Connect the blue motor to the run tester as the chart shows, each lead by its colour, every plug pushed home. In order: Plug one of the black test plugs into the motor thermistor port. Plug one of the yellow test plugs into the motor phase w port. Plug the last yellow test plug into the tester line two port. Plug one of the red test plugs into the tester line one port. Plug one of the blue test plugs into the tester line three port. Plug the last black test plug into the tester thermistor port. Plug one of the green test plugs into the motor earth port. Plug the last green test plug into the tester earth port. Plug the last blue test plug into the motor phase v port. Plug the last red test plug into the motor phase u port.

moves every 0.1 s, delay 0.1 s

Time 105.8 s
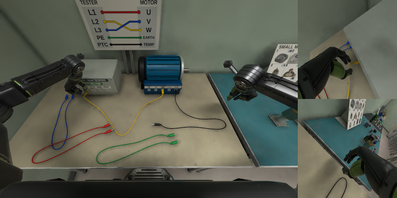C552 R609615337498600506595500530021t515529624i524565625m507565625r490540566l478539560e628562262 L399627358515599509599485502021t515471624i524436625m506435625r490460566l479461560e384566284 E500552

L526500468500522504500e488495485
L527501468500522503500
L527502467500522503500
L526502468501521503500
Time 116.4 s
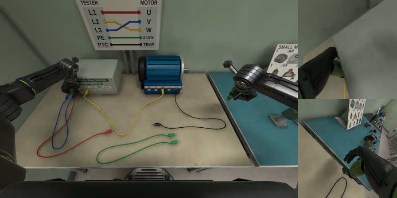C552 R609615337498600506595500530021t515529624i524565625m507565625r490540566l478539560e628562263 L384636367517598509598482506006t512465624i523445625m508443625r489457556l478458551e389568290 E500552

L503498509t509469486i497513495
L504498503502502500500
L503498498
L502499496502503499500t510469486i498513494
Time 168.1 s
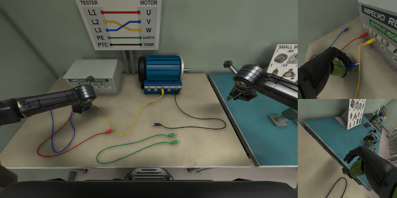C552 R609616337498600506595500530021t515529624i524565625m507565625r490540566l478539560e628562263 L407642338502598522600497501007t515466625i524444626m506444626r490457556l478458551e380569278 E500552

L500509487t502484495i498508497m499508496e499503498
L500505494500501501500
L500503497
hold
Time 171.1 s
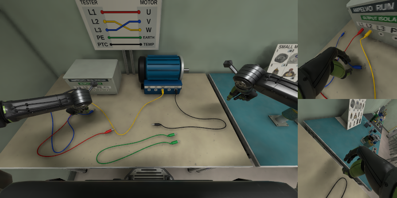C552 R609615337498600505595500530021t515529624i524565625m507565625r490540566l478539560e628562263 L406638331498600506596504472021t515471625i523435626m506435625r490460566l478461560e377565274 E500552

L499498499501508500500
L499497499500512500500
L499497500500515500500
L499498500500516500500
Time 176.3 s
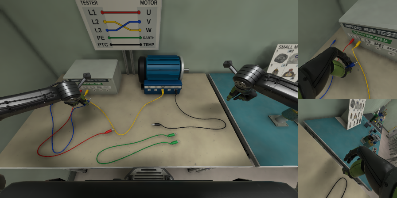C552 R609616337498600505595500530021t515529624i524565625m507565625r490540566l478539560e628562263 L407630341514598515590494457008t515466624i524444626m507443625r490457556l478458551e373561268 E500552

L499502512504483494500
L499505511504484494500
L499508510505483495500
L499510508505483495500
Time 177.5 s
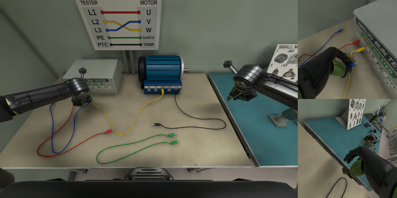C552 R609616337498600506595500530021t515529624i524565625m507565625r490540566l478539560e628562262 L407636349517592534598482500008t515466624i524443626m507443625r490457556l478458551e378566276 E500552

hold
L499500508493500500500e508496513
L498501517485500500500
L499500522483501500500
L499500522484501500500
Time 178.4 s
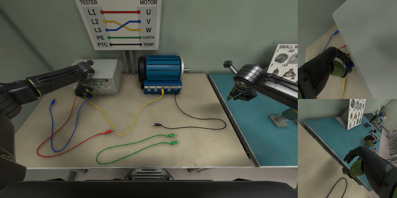C552 R609616337498600505595500530021t515529624i524565625m507565625r490540566l478539560e628562262 L406637360517598506598482504008t515466624i524443626m507443625r490457556l478458551e390565290 E500552

L499499503t504480492i497512495
L500499503
L500499503
L500499502
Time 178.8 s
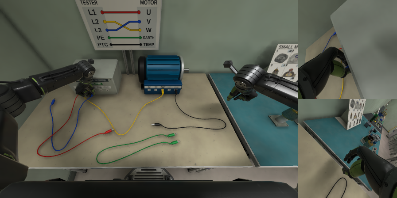C552 R609615337498600506595500530021t515529624i524565625m507565625r490540566l478539560e628562262 L406637362517598506598482504008t516466624i524444626m507443625r490457556l478458551e392566292 E500552

hold
hold
L499499499
hold
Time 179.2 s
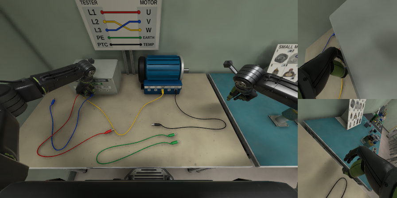C552 R609616337498600505595500530021t515529624i524565625m507565625r490540566l478539560e628562262 L406637363517598506598483504008t516466624i524444626m507443625r490457556l478458551e392566293 E500552

Lt504477491i497513495m498511495
L499499501500502500500t504475490m498512494
L499499504500503500500t504474490i497514494
L499499505
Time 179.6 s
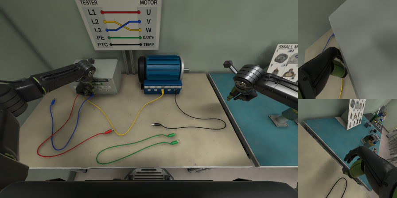C552 R609616337498600506595500530021t515529624i524565625m507565625r490540566l478539560e628562262 L406637363517598506598483502007t515466624i523444626m505443625r490457556l478458551e392566293 E500552

L500498505
hold
hold
L500499501
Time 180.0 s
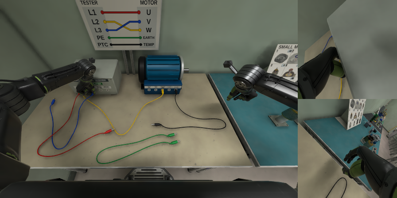C552 R609616337498600506595500530021t515529624i524565625m507565625r490540566l478539560e628562263 L406637365517598505598483502007t514466624i523444626m505443625r490457556l478458551e394566294 E500552

hold
Lt506471487i498515493m500513493
L501498501501499500500t506468486i497516493m500514493
L501498503502498500500t506468485i497517493m500515492
L501498504
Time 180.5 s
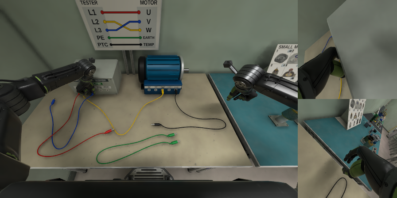C552 R609616337498600506595500530021t515529624i524565625m507565625r490540566l478539560e628562263 L406637365517598506598483502007t515466624i524444625m505443625r490457556l478458551e394566294 E500552

L501498506503499499500
L502498509503499499500
L502498512503499500500
L502498512503499500500
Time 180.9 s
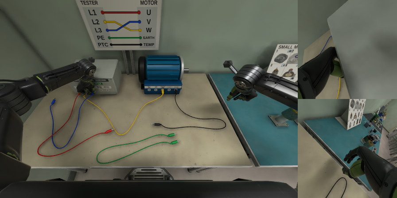C552 R609615337498600506595500530021t515529624i524565625m507565625r490540566l478539560e628562263 L406637367517598508598482504007t513466624i525445626m506443625r490457556l478458551e395566295 E500552

L502498509
L502498504503501499500t507468486
L501498500502502499500
L501498498501503500500
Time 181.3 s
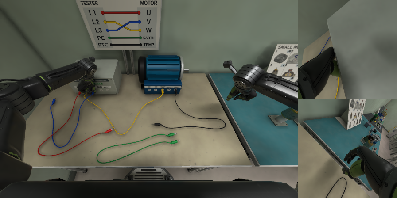C552 R609616338498600506595500530021t515529624i524565625m507565625r490540566l478539560e628562264 L406637369517598510598483505007t512466624i525445626m505443625r490457556l478458551e395567296 E500552

L501498497501504500500
hold
hold
Lt503476491i496512495m500511495
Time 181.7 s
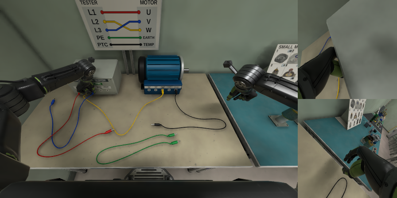C552 R609616337498600505595500530021t515529624i524565625m507565625r490540566l478539560e628562262 L406636367517598510598483501007t513466624i526445626m506444625r490457556l478458551e393566293 E500552

Lt501491497i498504498m500504498
Lt500501500i500499500m500499500
Lt500503500i500497500m499497500
Lt500505500i500496500m499495500
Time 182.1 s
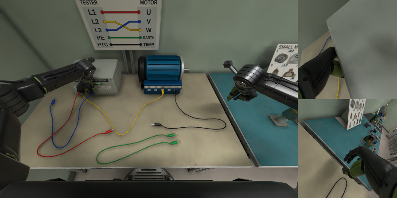C552 R609615337498600506595500530021t515529624i524565625m507565625r490540566l478539560e628562262 L406636367517598510598482501009t513467624i526443626m506442625r490457556l478458551e393566293 E500552

Lt501507500i501491500m500492500r500502504l500501504
Lt501503500i499492499m501494500r500501504l500501503
Li498496499m501497500r500502507l501502506
Lt501498500l501501502
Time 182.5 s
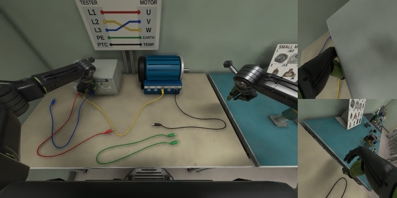C552 R609616337498600506595500530021t515529624i524565625m507565625r490540566l478539560e628562262 L406636367518598510598482500022t514473624i526435626m506437625r490459559l478459553e393566293 E500552

L498498499i499501500r500500504l501502503
L497495498m501498500r500500502l501501503e501496503
L496483495i500501500m501497501r500500502e496490499
L498472491500502500500r500500502e490486493
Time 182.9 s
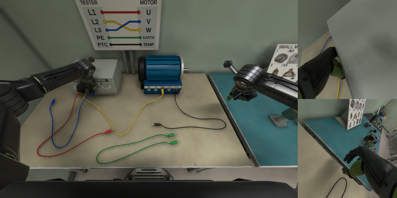C552 R609616337498600505595500530021t515529624i524565625m507565625r490540566l478539560e628562262 L406635367517598510598483501021t515471624i524435625m506436625r490459564l479461557e393565293 E500552

L508478488500512501500m499500500r500500502l500500501
L519491488500524502500m499501500
L524498489500530502500
L525500489500531501500
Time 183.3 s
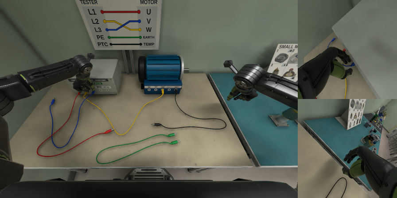C552 R609615337498600506595500530021t515529624i524565625m507565625r490540566l478539560e628562262 L409627363517598507597484483021t515471624i524435625m506434625r490459566l479461559e388561289 E500552

L525500489500530501500
L525499489500530501500e492496491
L524498489501531501500e493496492
L525498489501531501500e494497493
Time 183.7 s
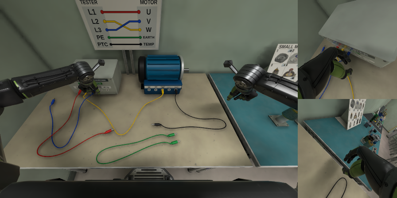C552 R609615337498600505595500530021t515529624i524565625m507565625r490540566l478539560e628562262 L421628358517599499580486441021t515471624i524435625m506435626r490459566l479461559e384560285 E500552

L525500488501530501500e495499494
L525499488501530501500
L524499488501530500500
L525498488501530500500
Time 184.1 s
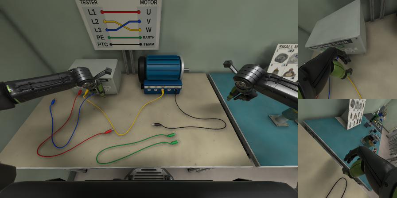C552 R609615337498600505595500530021t515529624i524565625m507565625r490540566l478539560e628562262 L431627353513599493545488411021t515471624i524435625m506435626r490459566l479461559e381559282 E500552

L525499488501530500500
L525499489501530500500e499498499
L525500488502530500500e501497501
L525500488502531500500e501496502
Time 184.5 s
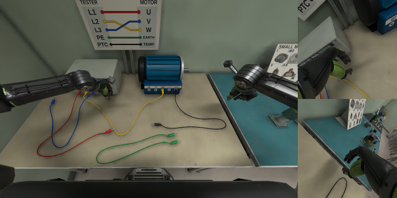C552 R609615337498600506595500530021t515529624i524565625m507565625r490540566l478539560e628562263 L442628349508599489501489401021t515471624i524435625m506435626r490459566l479461559e380559281 E500552

L524500488501531500500
L524499488501530499500
L525499488502530499500
L525500488501531499500
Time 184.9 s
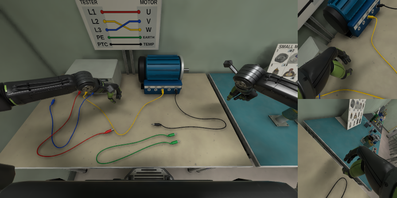C552 R609615337498600506595500530021t515529624i524565625m507565625r490540566l478539560e628562262 L454627343503599489451492413021t515471624i524435625m506435626r490459566l479461559e382558283 E500552

L525500488501531499500
L524500488502530499500
L524501487501530499500
L524501487501531499500
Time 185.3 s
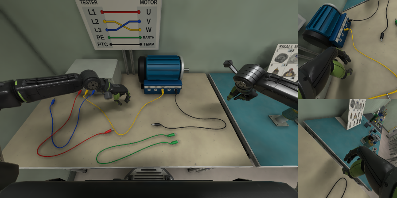C552 R609615337498600505595500530021t515529624i524565625m507565625r490540566l478539560e628562262 L464628339500600490421494439021t515471624i524435625m506435626r490459566l479461559e385559286 E500552

L524501488501531499500
L524501488501531499500e522507519
L525501488501531499500
L524502488500531499500
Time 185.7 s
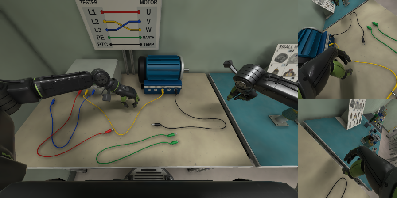C552 R609616337498600505595500530021t515529624i524565625m507565625r490540566l478539560e628562262 L475629334497600492402495481021t515471624i524435625m506435626r490459566l479461559e392563293 E500552

L524503487500530498500
L524502487500530498500
L523502488500530499500
L524502488500531499500e537506518
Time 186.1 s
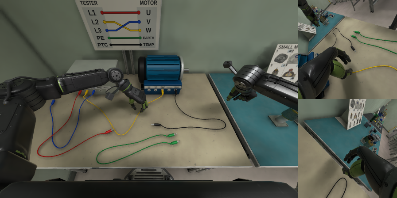C552 R609616337498600505595500530021t515529624i524565625m507565625r490540566l478539560e628562262 L486631329496600493404498526021t515471624i524435625m506435626r490459566l479461559e404568301 E500552

L524503488500531499500e539503517
L524503488500530499500
L523504488499530499500
L523505488499530499500
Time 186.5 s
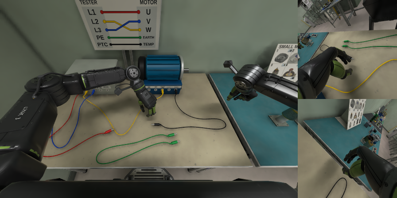C552 R609615337498600505595500530021t515529624i524565625m507565625r490540566l478539560e628562262 L496632324495600495426500567021t515471624i524435625m506435626r490459566l479461559e420570308 E500552

L523505488499530499500
L523506488499531499500e551501505
L523507488499530499500
L522507489500529500500
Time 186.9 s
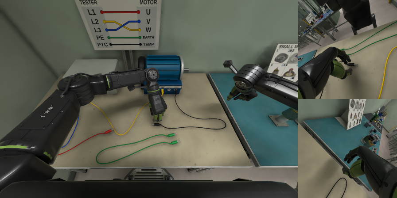C552 R609615337498600506595500530021t515529624i524565625m507565625r490540566l478539560e627562262 L507635319495600495463503593021t515471624i524435625m506435626r490459566l479461559e440572311 E500552

L517507490500525500500
L512505493499519500500
L506503496500511500500e521507495
L503502497500505500500e510508495
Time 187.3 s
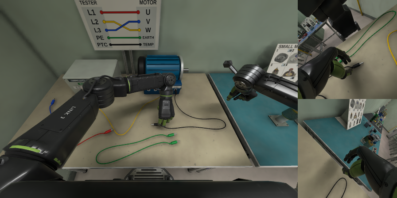C552 R609616337498600505595500530021t515529624i524565625m507565625r490540566l478539560e627562262 L515638316494600496500504600021t515471624i524435625m506435626r490459566l479461559e457574310 E500552

hold
hold
hold
L491506497
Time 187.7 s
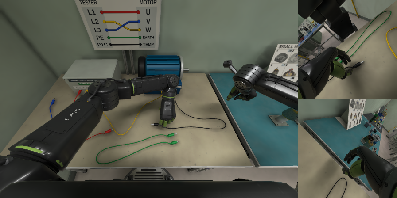C552 R609615337498600505595500530021t515529624i524565625m507565625r490540566l478539560e627562263 L516638315494600496505504600021t515471624i524435625m506435626r490459566l479461559e460576309 E500552

L485514496
L488516497
L495513498
L499509499
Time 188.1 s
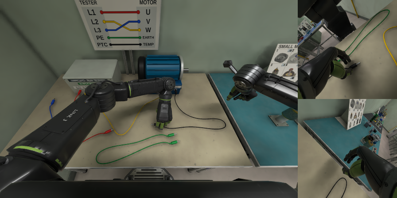C552 R609615337498600505595500530021t515529624i524565625m507565625r490540566l478539560e627562262 L512644315493600496504504600021t515471624i524435625m506435626r490459566l479461559e457579308 E500552

L500507499
L499504499
L499502499
L498501499
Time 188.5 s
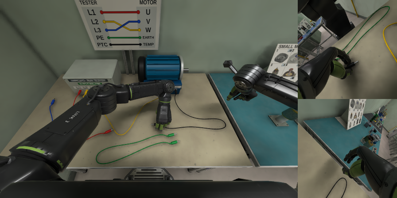C552 R609616337498600506595500530021t515529624i524565625m507565625r490540566l478539560e627562262 L512647315493600496504504600021t515471624i524435625m506435626r490459566l479461559e457580308 E500552

hold
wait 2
Lt500496500i500504500m500505499
L498500500m500505500
Li500504500m500505500
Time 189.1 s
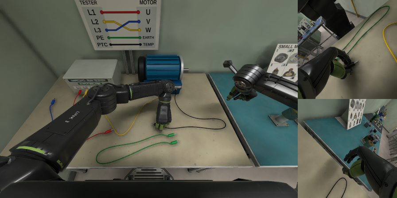C552 R609616337498600505595500530021t515529624i524565625m507565625r490540566l478539560e627562263 L512647315493600496504504600018t515470624i524437625m506437625r490459566l479461559e457580308 E500552

Lt501495500i500504500m500504500
L498500498i500504500m500505500
Lt501495500i500504500m500505500
Lt501499500i500505500m501500500
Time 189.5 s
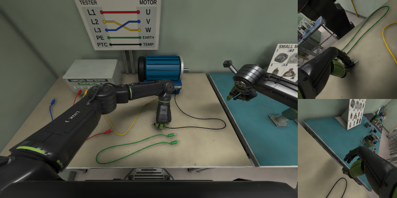C552 R609616337498600505595500530021t515529624i524565625m507565625r490540566l478539560e627562263 L512647315493600496504504600011t514468625i524441625m506442626r490459566l479461559e457580308 E500552

Lt501493498i499501499m500502498
Lt501486496i499503498m500504497r500500497l500499498
Lt502480493i498506497m499508496l501500497
Lr500500497
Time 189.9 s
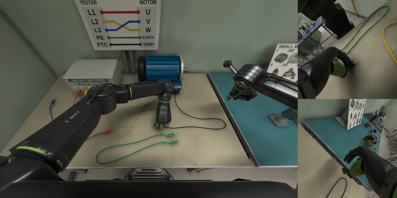C552 R609615337498600506595500530021t515529624i524565625m507565625r490540566l478539560e627562263 L512647315493600496504504600009t514467625i524442625m506443625r490459565l479461558e457580308 E500552

Li498508498r500500497l501499497
Lt502482494i498509497m499509496r500500497l501499497
L498494498t502481493
L498487498m500510496r500500497l500500498
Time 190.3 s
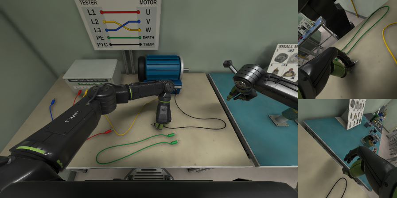C552 R609615337498600506595500530021t515529624i524565625m507565625r490540566l478539560e627562262 L512647315493600496504504600008t514466624i523442625m506443625r490459561l479460554e457580308 E500552

L499476499l500500498
L498470499500498500500e493485505
L493474502501487500500r500499497l500499499e480486506
L487483504501475501500
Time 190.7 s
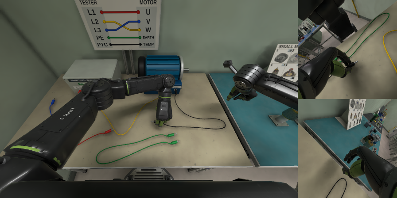C552 R609615337498600506595500530021t515529624i524565625m507565625r490540566l478539560e627562262 L511637315494600496501504600008t514465624i523442625m507443625r490459559l479460552e454576310 E500552

L482488506501470502500
L481489506500470502500r499499499l500499499
L482490507500470502500e462495498
L482491506500470502500
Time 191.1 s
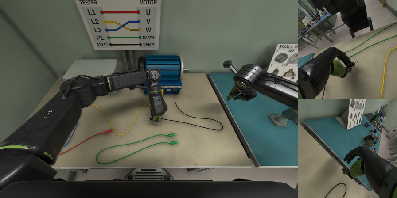C552 R609615337498600505595500530021t515529624i524565625m507565625r490540566l478539560e627562262 L504632318492600494458502591008t514465624i523442625m507443625r490458556l479459551e438574310 E500552

L482492506500470502500
L481493507500469502500
L480493508500469502500
L480494508499470502500e465494488
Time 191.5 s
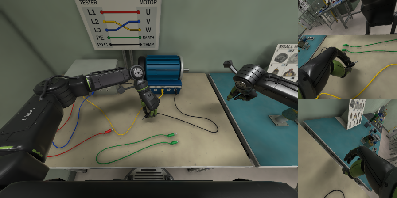C552 R609615337498600506595500530021t515529624i524565625m507565625r490540566l478539560e627562262 L496629322492599491418499558008t514465624i523442625m507443625r490458556l478459551e417572306 E500552

L480495507499470501500e466492487
L480495507499470501500
L480495507499470502500
L480496507498470502500
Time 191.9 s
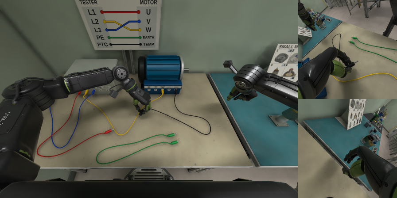C552 R609615337498600505595500530021t515529624i524565625m507565625r490540566l478539560e628562262 L489627325495599486402498521008t514465624i523442625m507443625r490458556l478459551e406570302 E500552

L480497507498469501500
L480497508498469501500e476490484
L479497508498470501500e478489484
L479498507498470500500e480489484
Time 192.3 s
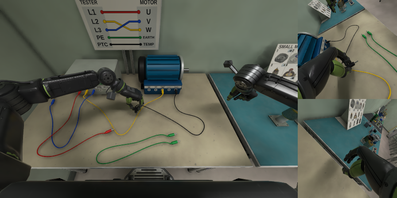C552 R609615337498600505595500530021t515529624i524565625m507565625r490540566l478539560e628562262 L480626328500598482403495475008t514465624i523442625m507443625r490458556l478459551e395566295 E500552

L480498507498470500500e483492485
L480498507498469500500m498511494r500499499
L479498507498469500500
L479499507498469499500
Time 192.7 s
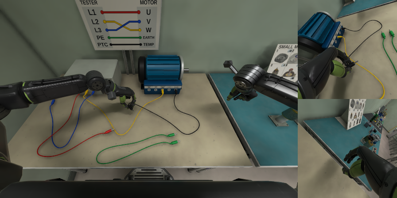C552 R609616337498600505595500530021t515529624i524565625m507565625r490540566l478539560e628562262 L472626332508598481424493435008t514465624i523442625m506443625r490457556l478459551e386563288 E500552

L479500507498469499500m500510495
L479500506497469499500
L480499506498470499500
L480500507498470499500
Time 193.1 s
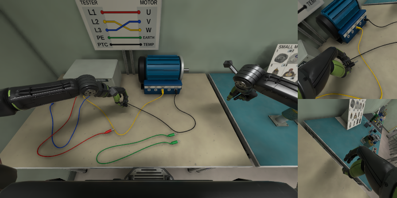C552 R609615337498600505595500530021t515529624i524565625m507565625r490540566l478539560e628562263 L463626335518597483461491408008t514466624i523442625m506443625r490457556l478459551e381563281 E500552

L480501507498469498500e497502495
L480501506498469498500e497501496
L480501506499469498500e499502498
L480502506499469498500
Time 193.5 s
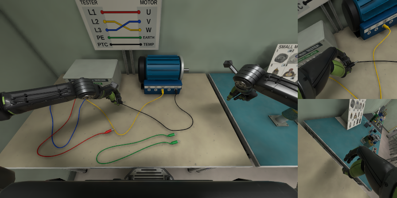C552 R609615337498600505595500530021t515529624i524565625m507565625r490540566l478539560e628562263 L455626339526596491506489401008t514466624i523442625m506443625r490457556l478459551e379564278 E500552

L480502506499469498500
L481503506499470498500
L481504505500470498500
L481503505500469497500
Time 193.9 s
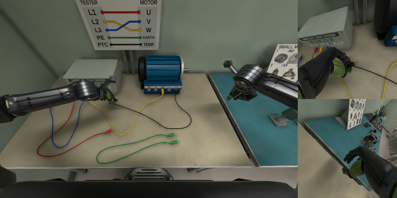C552 R609615337498600506595500530021t515529624i524565625m507565625r490540566l478539560e628562263 L447628342531595503549487414008t514466624i523442625m506443625r490457556l478459551e379566278 E500552

L482504505500469497500
L482505506500469498500e508505510
L482506505501469498500e509503511
L483506505501470498500e509505510
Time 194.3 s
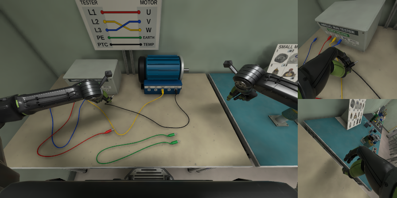C552 R609615337498600505595500530021t515529624i524565625m507565625r490540566l478539560e628562263 L439630346529594518582485445008t514466624i523442625m506443625r490457556l478459551e382569281 E500552

L483507505501470498500
L484508505501470498500
L487508504501475499500
L491506502501482499500t501482494
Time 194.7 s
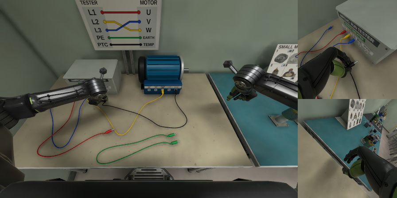C552 R609616337498600506595500530021t515529624i524565625m507565625r490540566l478539560e628562263 L431634349521593531597483486008t514466624i523442625m506443625r490457556l478459551e386572285 E500552

L495503501501489500500
L497501500501494500500
hold
L499499499
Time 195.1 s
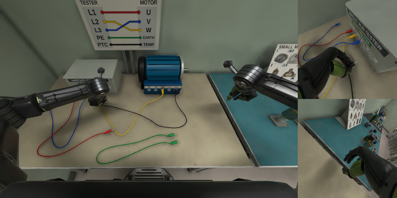C552 R609616337498600505595500530021t515529624i524565625m507565625r490540566l478539560e628562262 L429635349516592535598482500008t514466624i523443625m506443625r490457556l478459551e388575286 E500552

hold
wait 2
L499500508492501500500
L499501516485502500500
L499500521483503500500
